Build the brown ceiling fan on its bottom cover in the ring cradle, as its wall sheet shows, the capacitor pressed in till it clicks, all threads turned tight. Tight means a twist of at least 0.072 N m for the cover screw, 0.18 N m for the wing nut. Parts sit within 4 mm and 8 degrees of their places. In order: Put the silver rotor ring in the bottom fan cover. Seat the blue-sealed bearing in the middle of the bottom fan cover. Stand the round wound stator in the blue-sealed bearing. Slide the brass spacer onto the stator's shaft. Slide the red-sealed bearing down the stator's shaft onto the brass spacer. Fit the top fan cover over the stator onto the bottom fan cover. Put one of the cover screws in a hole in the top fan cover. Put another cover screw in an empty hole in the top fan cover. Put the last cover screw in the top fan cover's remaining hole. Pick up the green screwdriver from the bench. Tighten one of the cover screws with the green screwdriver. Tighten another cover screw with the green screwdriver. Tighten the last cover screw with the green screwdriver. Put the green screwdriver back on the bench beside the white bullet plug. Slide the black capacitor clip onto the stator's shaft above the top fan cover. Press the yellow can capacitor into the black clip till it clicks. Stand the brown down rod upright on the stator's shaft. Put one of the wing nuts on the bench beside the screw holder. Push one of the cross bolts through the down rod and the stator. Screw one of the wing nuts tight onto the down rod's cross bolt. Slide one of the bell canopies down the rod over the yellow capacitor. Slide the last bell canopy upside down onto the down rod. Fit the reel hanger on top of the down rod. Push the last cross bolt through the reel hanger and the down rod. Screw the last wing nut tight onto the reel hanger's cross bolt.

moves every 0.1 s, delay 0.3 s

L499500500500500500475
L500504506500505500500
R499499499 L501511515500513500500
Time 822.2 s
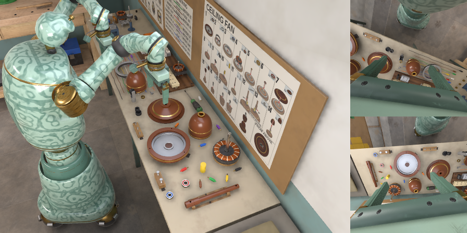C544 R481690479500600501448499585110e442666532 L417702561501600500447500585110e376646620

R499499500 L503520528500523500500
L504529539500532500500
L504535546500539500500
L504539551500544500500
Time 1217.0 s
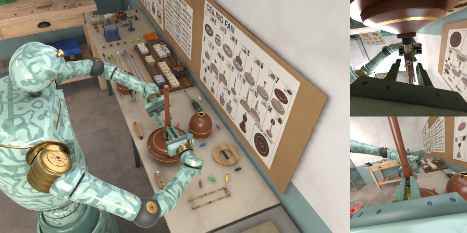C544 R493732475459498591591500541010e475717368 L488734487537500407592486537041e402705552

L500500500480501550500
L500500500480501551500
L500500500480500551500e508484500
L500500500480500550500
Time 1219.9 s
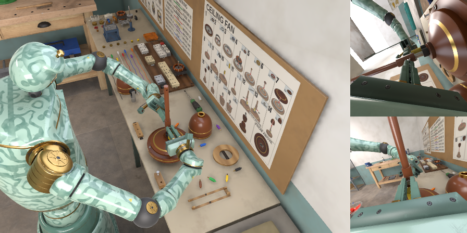C544 R493732475459498591591500541010e475717368 L488734487537500407563573525002e406699552

L499499499520500449500e495510498
L499500499520500449500
L499500499519500449500
L499500499519500449500
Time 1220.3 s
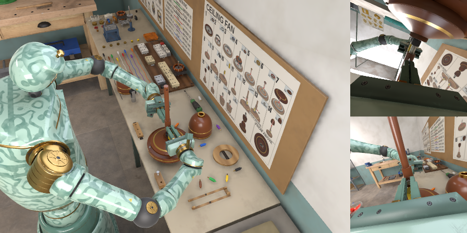C544 R493732475459498591591500541010e475717368 L488734487537501407593504537002e403704552

L499500499519500449500
L499500499519500449500
L500500499519500449500
L500500499519500449500e497509497
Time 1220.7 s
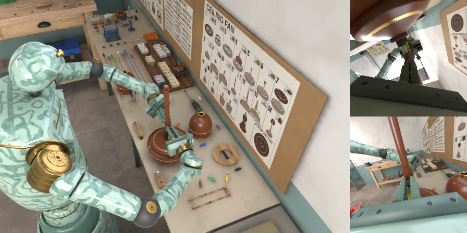C544 R493732475459498591591500541010e475717368 L487734487537501407561425524002e400710551

L500500500520500449500
L500500500520500449500
L500500499520500449500
L500500499520500449500
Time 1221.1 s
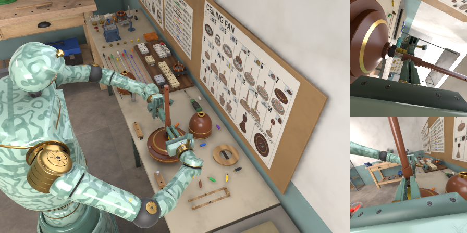C544 R493732475459498591591500541010e475717368 L487734487537500407503400501002e398714550

L500500500520500450500
L500499500519500450500
L500499500519500449500
L500499500520500449500
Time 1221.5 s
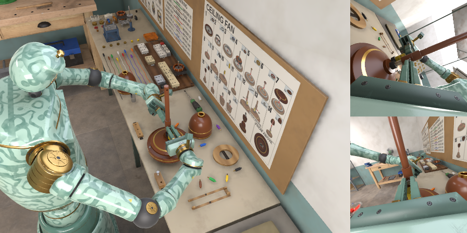C544 R493732475459498591591500541010e475717368 L487734487537501407436428474002e397718548

L501499500520500449500
L501499500520500449500
L501499500519500449500
L500499500519500449500e500505495
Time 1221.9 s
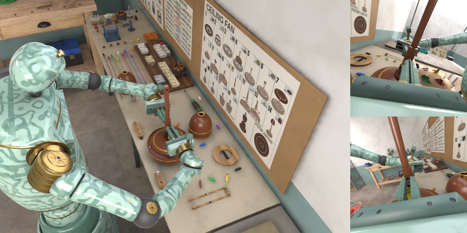C544 R493732475459498591591500541010e475717368 L488735487537501407407497463002e396722545

L500499500520499449500
L500499500516499460500
L500499500508500479500e500506494
hold
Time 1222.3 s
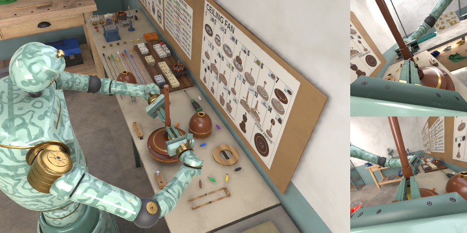C544 R493732475459498591591500541010e475717368 L488734487537501407439576476002e396726542

hold
hold
L500499500500500500539
hold
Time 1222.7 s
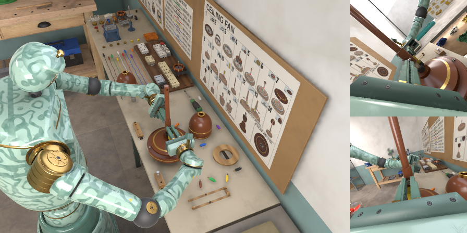C544 R493732475459498591591500541010e475717368 L488734487537501407454587482002e396727541

hold
hold
hold
hold
L499500499495500511500
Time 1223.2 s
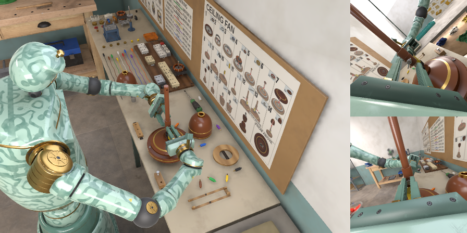C544 R493732475459498591591500541010e475717368 L488734487537501407454587482041e396727541

L499500499488500530500
L499500500482500545500
L499499500480500550500
L498500500480500551500
L498500500480500551500
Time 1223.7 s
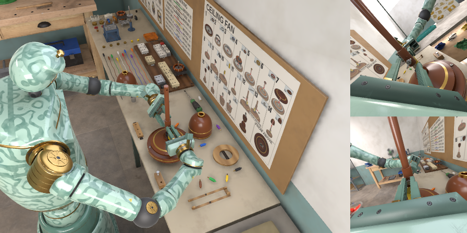C544 R493732475459498591591500541010e475717368 L488734487537500407439575476041e396727541

L499500500480500550500
L499499500480501550500
L499499500480501551500
L499499500481500551500
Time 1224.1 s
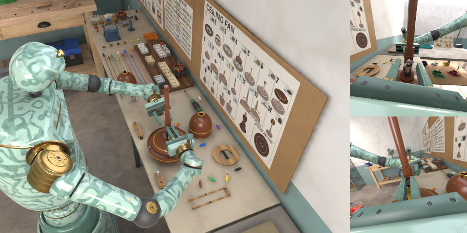C544 R493732475459498591591500541010e475717368 L488735487537500407407506463041e396724543

L499499499481500550500e502489508
L499499500480500550500
L499499500480500551500
L499499500480500551500
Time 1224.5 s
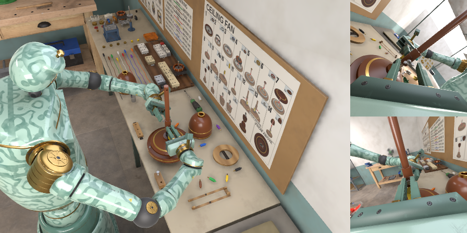C544 R493732475459498591591500541010e475717368 L488734487537500407430434472041e396721545

L499499500480500550500
L499499500480501550500
L500498500481501550500
L500499500481500551500
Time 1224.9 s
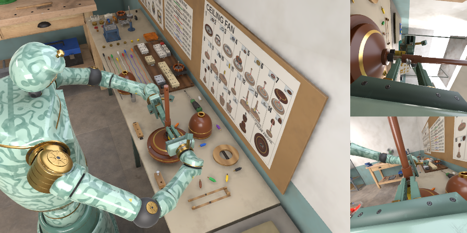C544 R493732475459498591591500541010e475717368 L487734487537500407494400498041e397717548

L500499500481500551500
L500499500480500550500e506486504
L500499500480500550500
L500500501480500550500
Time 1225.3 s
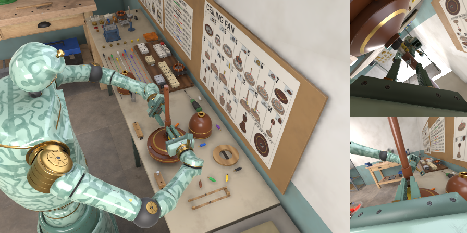C544 R493732475459498591591500541010e475717368 L487734487537500407561425524041e399713550

L500500500480501550500
L500500500480501550500
L500499500480501551500
L500500500481500551500
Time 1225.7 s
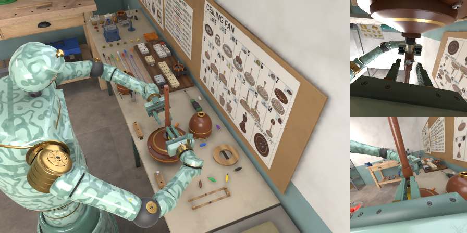C544 R493732475459498591591500541010e475717368 L488734487538500407592493538041e401707552

L500500500481500550500
L500500500480500550500
L500500500480501550500
L500500500480501550500
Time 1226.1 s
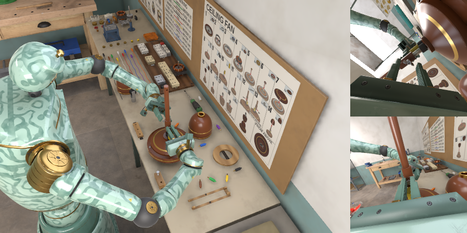C544 R493732475459498591591500541010e475717368 L488734487537500407570566528041e404703552

L499500500480500551500e509485499
L499500500480500551500
L499500500485500539500
L500500500493500520500
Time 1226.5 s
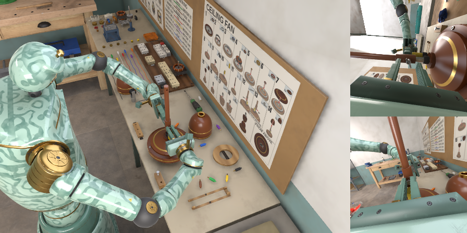C544 R493732475459498591591500541010e475717368 L488734487537500407506600503041e407698552

L499500499
hold
hold
L500499500500500499460
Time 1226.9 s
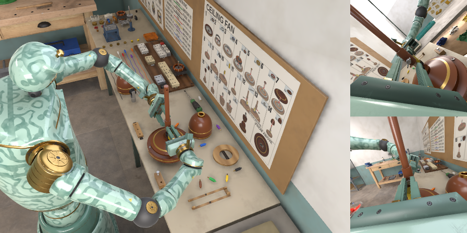C544 R493732475459498591591500541010e475717368 L488734488537501407454587482041e409693552

hold
hold
hold
hold
